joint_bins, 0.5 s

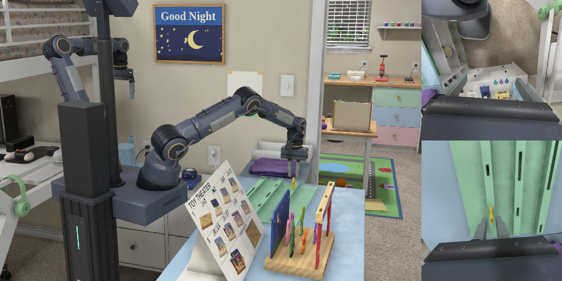R joints 27 57 -1 50 -19 65 -28, 580 -483 94, 0 0 -100, -14 99 0, 20. L joints -3 -3 5 97 -20 89 8, 351 274 411, 0 0 -100, 0 100 0, 110. Torso joints 571. Base. Camera -1258 -1175 789, 82 50 -27, 52 -86 0

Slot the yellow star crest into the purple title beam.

131 140 127 126 128 117 128 47 128 128 128 128 128 128 128 255 128 128 128 128
